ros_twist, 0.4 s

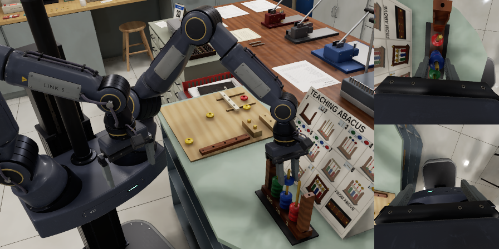R 308 16 1040, 0 0 -100, 0 -100 0, 110. L 510 402 890, 22 -9 -97, -36 -93 1, 35. Base. Camera 927 -244 1613, -67 48 -57, 63 77 -9

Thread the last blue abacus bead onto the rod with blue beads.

right_twist: {linear: {x: 0.000, y: 0.000, z: 0.000}, angular: {x: 0.00, y: 0.00, z: 0.00}}
right_gripper: {position: 0.110}
left_twist: {linear: {x: -0.002, y: 0.001, z: -0.076}, angular: {x: 0.01, y: 0.00, z: 0.00}}
left_gripper: {position: 0.052}
cmd_vel: {linear: {x: 0.000, y: 0.000}, angular: {z: 0.000}}
